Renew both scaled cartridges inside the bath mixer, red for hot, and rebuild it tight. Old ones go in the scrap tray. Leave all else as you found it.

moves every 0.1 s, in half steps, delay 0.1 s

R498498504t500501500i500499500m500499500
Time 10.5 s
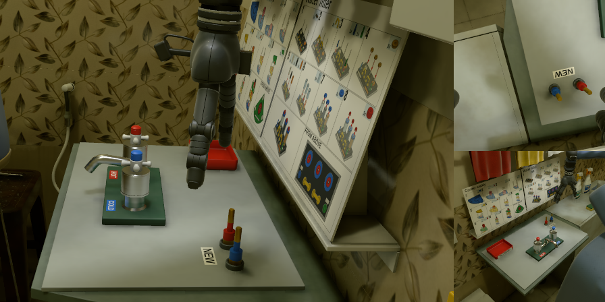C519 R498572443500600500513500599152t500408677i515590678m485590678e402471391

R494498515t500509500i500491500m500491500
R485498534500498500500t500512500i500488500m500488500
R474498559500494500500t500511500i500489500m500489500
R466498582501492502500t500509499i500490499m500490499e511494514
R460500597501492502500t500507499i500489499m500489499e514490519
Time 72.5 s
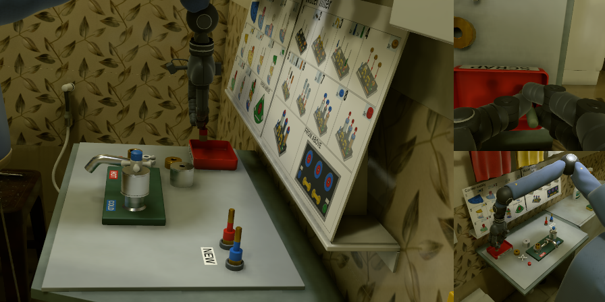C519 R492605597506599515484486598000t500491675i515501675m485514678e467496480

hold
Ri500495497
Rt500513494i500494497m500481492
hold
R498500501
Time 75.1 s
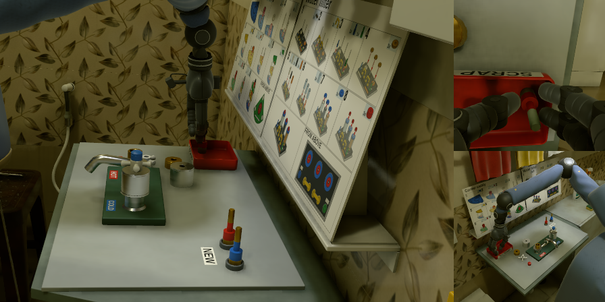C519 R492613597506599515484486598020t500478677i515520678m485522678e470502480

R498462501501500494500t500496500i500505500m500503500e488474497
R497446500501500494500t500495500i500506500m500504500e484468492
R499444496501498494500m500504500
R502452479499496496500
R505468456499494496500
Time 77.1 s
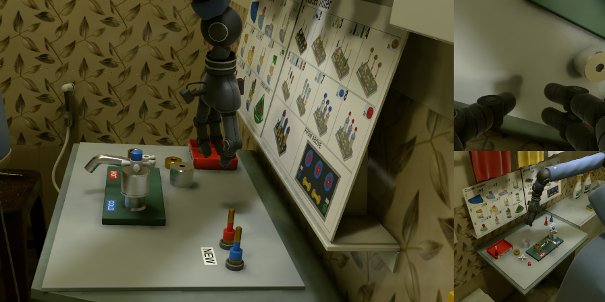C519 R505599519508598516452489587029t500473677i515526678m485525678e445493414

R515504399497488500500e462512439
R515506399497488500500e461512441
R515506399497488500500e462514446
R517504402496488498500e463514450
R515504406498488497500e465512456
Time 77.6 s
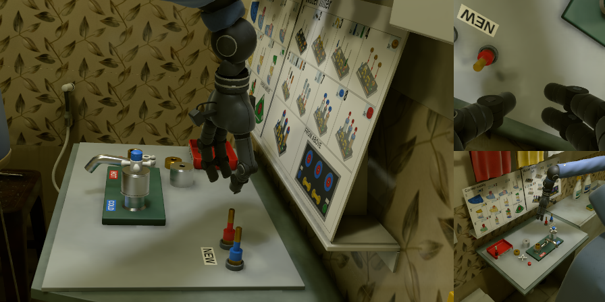C519 R510601491506598516442491581029t500473677i515526678m485525678e435496398

R511504427499492498500
R507504450497494500500
R503500478
R499498496
hold
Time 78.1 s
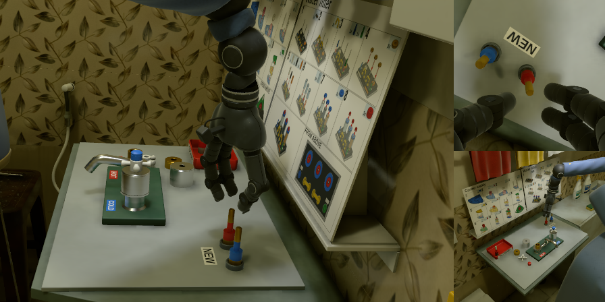C519 R512602476506599515437492577029t500473677i515526678m485525678e428497390

hold
R498506501500496500500
R498516501500492500500
R500538500500488500500
R500554500500488500500e515528496
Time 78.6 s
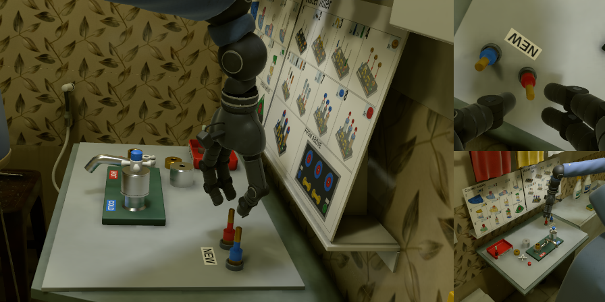C519 R512605476506599515434492575029t500473677i515526678m485525678e429498390

R498564501500492500500e516532495
R497560502t500505500i500496500m500496500e515534494
R497546502i500495500m500495500e512532493
R498528501e506520495
R498510501t500505498i500497499m500496499
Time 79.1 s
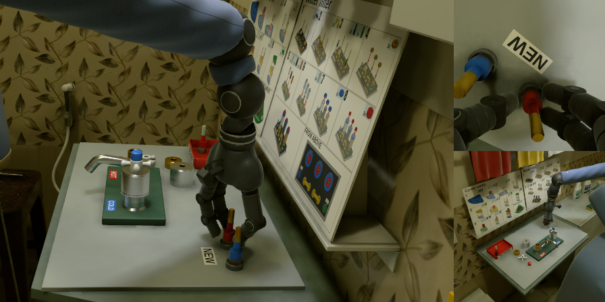C519 R512621476504599516430492571022t500477677i515522678m485522678e433506389

Rt500500499i500499500m500499500
hold
Rt500503501i500497501m500496500
Rt500503501i500496500m500495500
Rt500504501i500495500m500495500
Rt500502499i500498499m500498499
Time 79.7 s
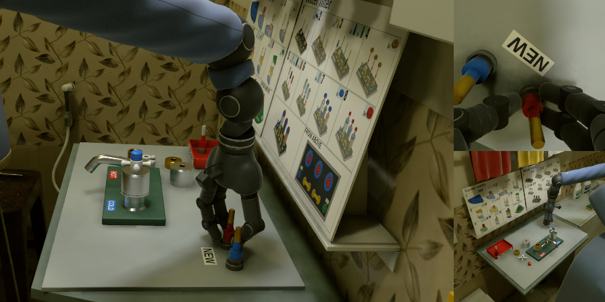C519 R512621476505599516430492571014t500481677i515518678m485518678e433506389

Rt500507497i500495498m500495498
Rt500511495i500492497m500491496
Ri500492497
Rt500511495i500490496m500489495
Rt500513494i500489495m500487495
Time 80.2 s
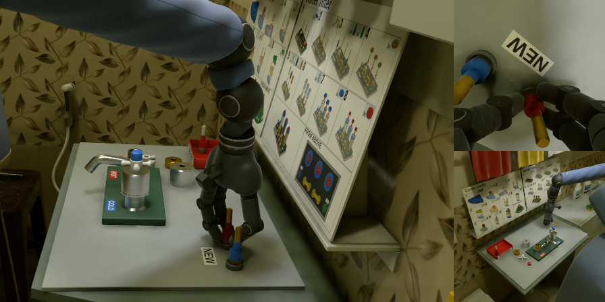C519 R512622476505599516430492571010t500484676i515517678m485517678e433506389

Rt500515493i500487495m500485494
Rt500515493i500486495m500484494
R500494503
R500486503i500486494
R498476504
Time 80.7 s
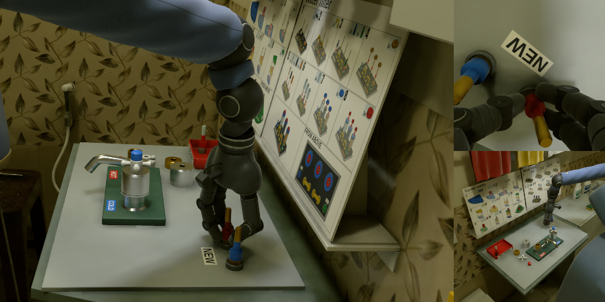C519 R512622476504599516431492571009t500485675i515516677m485517678e433506389

R491472512499504498500t500515493i500489495
R481476524499506498500t500510495i500494497m500488495
R464476542500510500500t500510496
R451472559500514500500t500512495i500492497m500487495
R442468570500518500500t500515493i500491496m500485494e504482515
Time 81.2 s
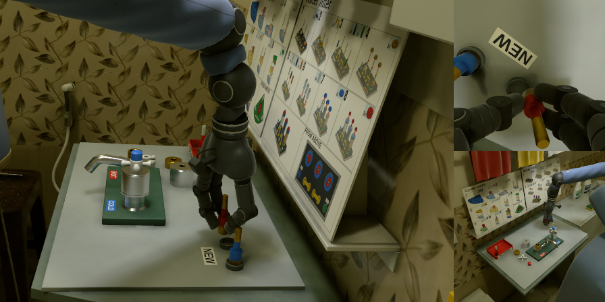C519 R508616481506599515434492575009t500484675i515514676m485517677e432504390

R436466578500520500500t500516493i500490496e507476522
R434466582501522502500e510476527
R432466580501522502500
R432468580501520502500
R434470582501520502500
